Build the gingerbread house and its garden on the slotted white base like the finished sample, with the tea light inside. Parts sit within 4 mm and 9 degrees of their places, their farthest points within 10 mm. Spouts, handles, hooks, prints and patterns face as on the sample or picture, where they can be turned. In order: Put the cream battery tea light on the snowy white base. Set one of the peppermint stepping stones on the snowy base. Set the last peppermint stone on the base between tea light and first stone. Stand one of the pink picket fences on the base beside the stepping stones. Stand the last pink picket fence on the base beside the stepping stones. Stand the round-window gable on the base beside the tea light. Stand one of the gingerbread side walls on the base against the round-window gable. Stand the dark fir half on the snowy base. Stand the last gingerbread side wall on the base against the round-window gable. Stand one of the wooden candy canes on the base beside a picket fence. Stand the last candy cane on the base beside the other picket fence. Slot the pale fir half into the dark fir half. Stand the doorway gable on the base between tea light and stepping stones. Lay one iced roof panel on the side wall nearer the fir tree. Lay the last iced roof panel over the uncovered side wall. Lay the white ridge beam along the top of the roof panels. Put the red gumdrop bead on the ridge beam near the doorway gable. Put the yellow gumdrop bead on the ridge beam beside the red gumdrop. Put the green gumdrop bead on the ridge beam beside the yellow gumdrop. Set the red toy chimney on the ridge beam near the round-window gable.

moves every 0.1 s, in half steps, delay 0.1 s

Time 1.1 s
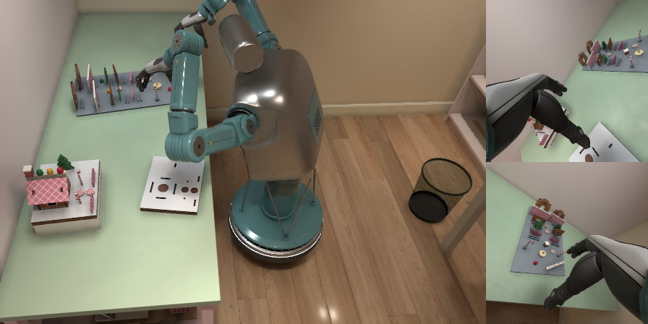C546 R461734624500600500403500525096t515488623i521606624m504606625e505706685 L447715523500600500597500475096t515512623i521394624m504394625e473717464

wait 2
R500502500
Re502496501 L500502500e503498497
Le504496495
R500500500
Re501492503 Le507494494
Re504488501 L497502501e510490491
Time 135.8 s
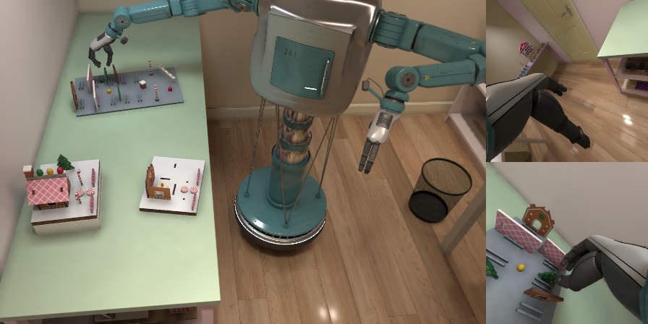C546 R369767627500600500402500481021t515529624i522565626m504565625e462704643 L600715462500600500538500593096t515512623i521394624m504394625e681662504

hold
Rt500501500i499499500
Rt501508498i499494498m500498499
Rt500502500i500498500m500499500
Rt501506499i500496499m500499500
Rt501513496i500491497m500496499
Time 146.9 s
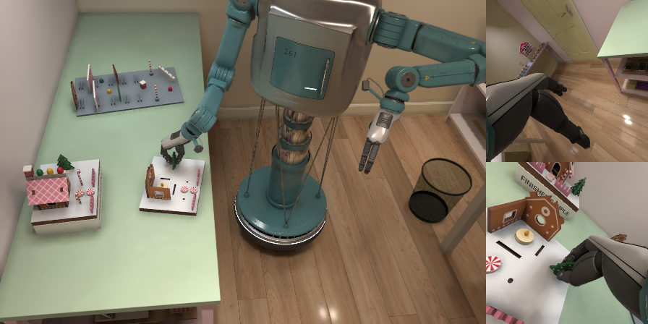C546 R455782509501600500401501511005t515537625i521557626m506557625e492740578 L600715462500600500538500593096t515512623i521394624m504394625e681663504

Rt500494500
Rt500498500
hold
Rm499500500
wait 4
R500484500t500499500i500501500m500501500
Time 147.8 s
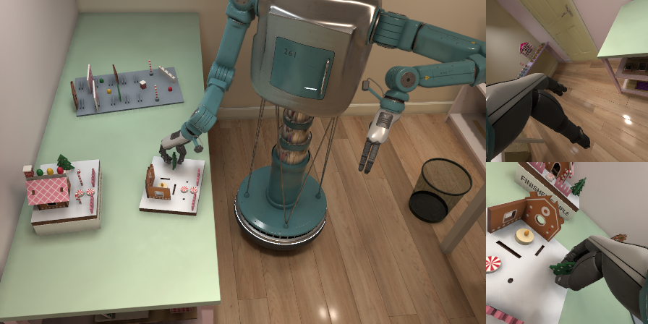C546 R455781509501600500401501511021t515529625i521564625m504564625e492740578 L600715462500600500538500593096t515512623i521394624m504394625e681663504

R500466500
R500448500
R500438500
R499432502
R495432507
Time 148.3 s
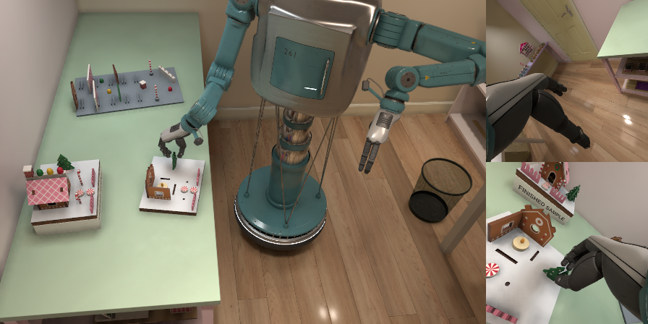C546 R455772509501600500401501511023t515528625i521565626m504565625e491739577 L600715462500600500538500593096t515512623i521394624m504394625e681663504

R485436522500498500500
R474442539500494500500
R461458560500492500500e460498547
R452474573500490500500
R446490584502490501500
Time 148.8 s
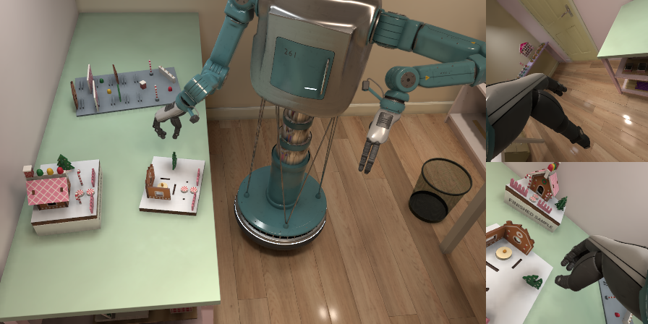C546 R450756517501600500400501507023t515528625i521565626m504565625e485738581 L600715462500600500538500593096t515512623i521394624m504394625e681663504

R443500589502490501500
R440508592500488500500
R440508592500488500500
R440508592500488500500
R441508591500488500500
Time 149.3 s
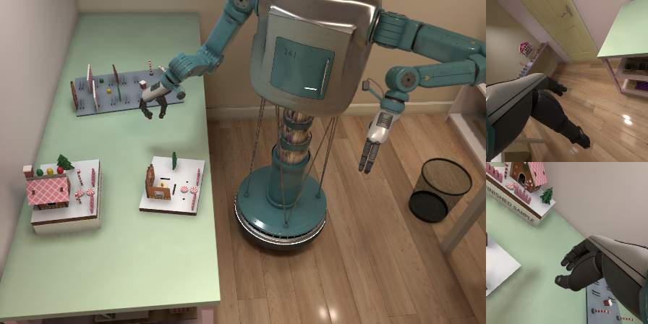C546 R436755538501600500400501498023t515528625i521565626m504565625e479737605 L600715462500600500538500593096t515512623i521394624m504394625e681663504

R440510592500490500500e498474592
R440508592502490501500
R440508592501490503500
R441508591499488502500
R440510592500488500500
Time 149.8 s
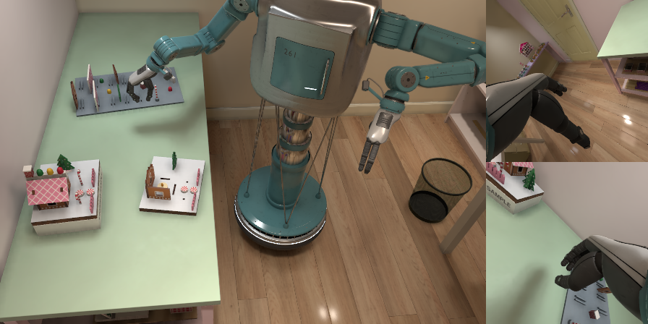C546 R419758565501600500401501486023t515528625i521565626m504565625e480731629 L600715462500600500538500593096t515512623i521394624m504394625e681663504

R440510592500490500500
R440508592500490500500
R440508592501488503500
R440508592501488503500
R442508593500488500500
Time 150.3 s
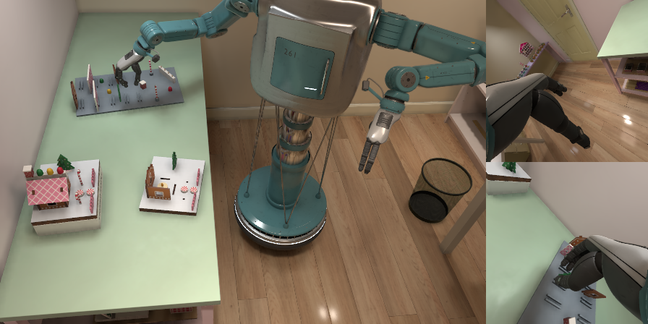C546 R403760590501600500403501475023t515528625i521565626m504565625e482723642 L600715462500600500538500593096t515512623i521394624m504394625e681663504

R443508591500490500500
R441510591499490502500
R441512591501488503500
R441512589502488501500
R449514581502490501500
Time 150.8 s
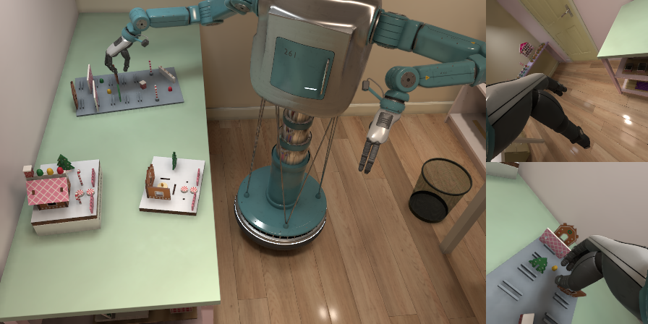C546 R389762612501600500406500467023t515528625i521565626m504565625e478714648 L600715462500600500538500593096t515512623i521394624m504394625e681663504

R455518570500492500500
R471526547
R487528523502498501500
R497518507
hold
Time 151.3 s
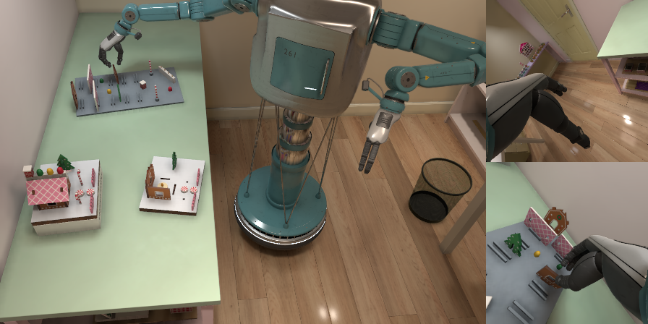C546 R378768630501600500408501460023t515528625i521565626m504565625e470711646 L600715462500600500538500593096t515512623i521394624m504394625e681663504

hold
hold
R500518500
R502532501499498502500
R502536501
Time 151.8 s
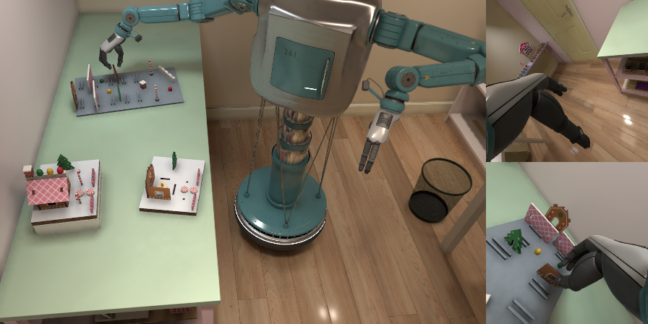C546 R378771630500600500409501459023t515528625i521565626m504565625e470711645 L600715462500600500538500593096t515512623i521394624m504394625e681663504

R500532500500500500500
R500520500
hold
hold
R500500500
hold
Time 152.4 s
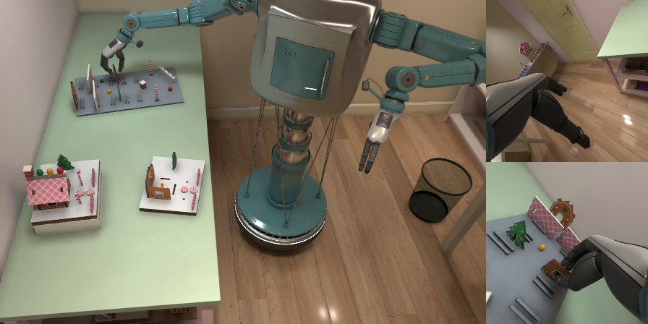C546 R378776630500600500409500459023t515528625i521565626m504565625e469713642 L600715462500600500538500593096t515512623i521394624m504394625e681663504

Rt500506500i500495500m500495500
hold
Rt500506500i500494500m500495500
Rt500506500i500494500m500495500
Rt500505500i500494500m500495500
Rt500505500i500494500m500495500
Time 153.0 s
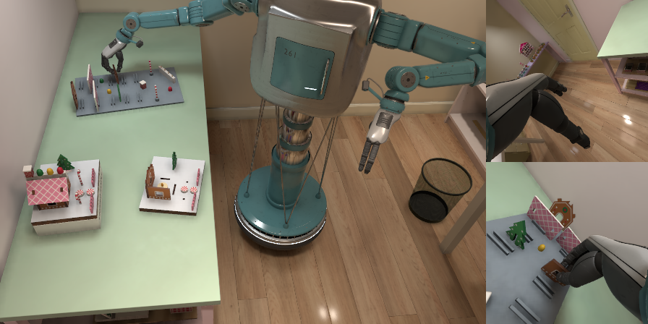C546 R378776630500600500409500459010t515535625i521559626m504559625e469713642 L600715462500600500538500593096t515512623i521394624m504394625e681663504

Rt500506500i500494500m500495500
Rt500501499i500499499m500495500
Rt500505498i500496498m500499499
Rt501510496i500494497m501499498
Rt501515495i500491497m501498498
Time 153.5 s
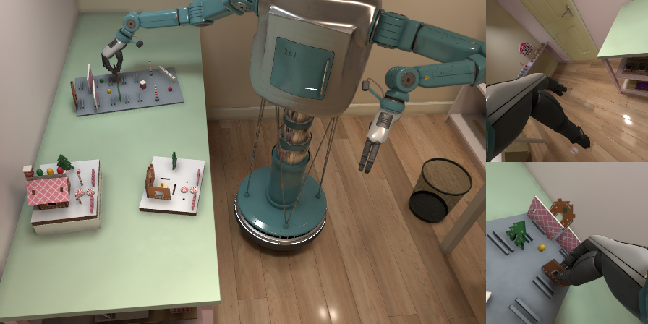C546 R378776630500600500409500459002t515537625i521554626m504554626e469713642 L600715462500600500538500593096t515512623i521394624m504394625e681663504

hold
Rt501513496m500496498
hold
hold
R500484500
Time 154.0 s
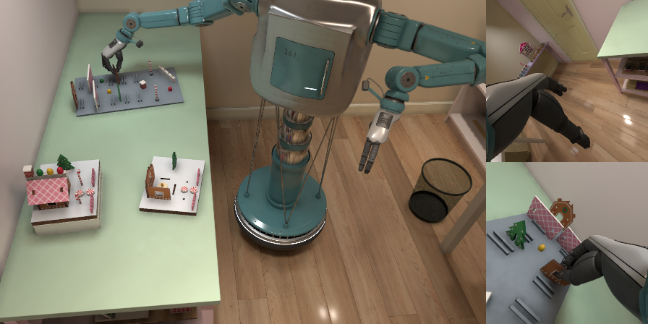C546 R378776630500600500409500459001t515539625i522554626m504555625e469713642 L600715462500600500538500593096t515512623i521394624m504394625e681663504

R500470500
R500464500
R500468500
R500480500
hold
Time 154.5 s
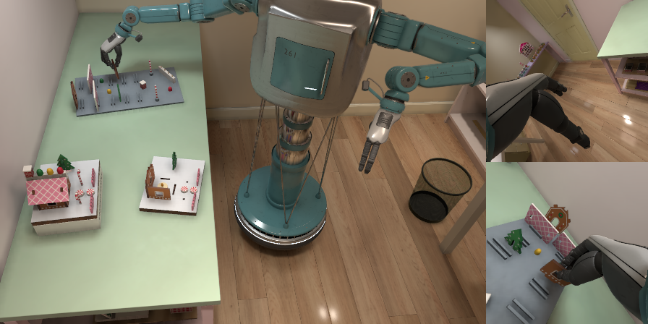C546 R378769630500600500409500459001t515539625i522554626m504555625e470711645 L600715462500600500538500593096t515512623i521394624m504394625e681663504

hold
hold
R500484500
R501464498
R508444486499496502500
R519434467497492501500
